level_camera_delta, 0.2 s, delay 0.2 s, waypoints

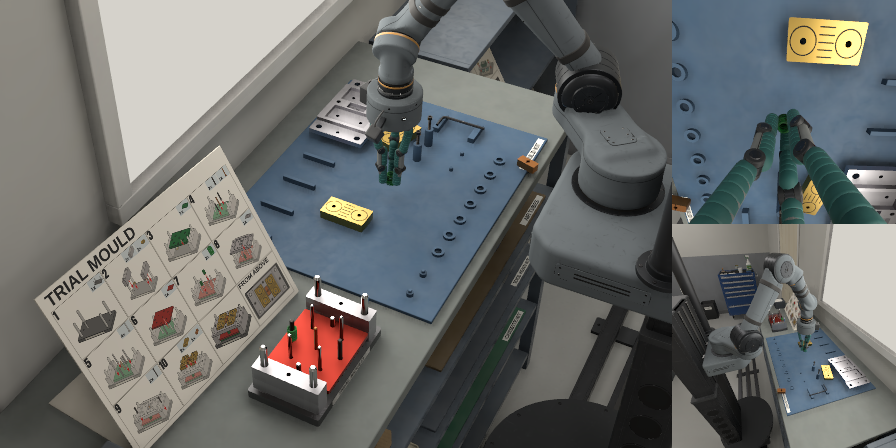R 97 1268 1537, -1 100 0, -96 -1 -29, 14. Base. Camera 1331, 0 67 74, 100 1 0

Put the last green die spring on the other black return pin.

R490484453500492499486 B500500500
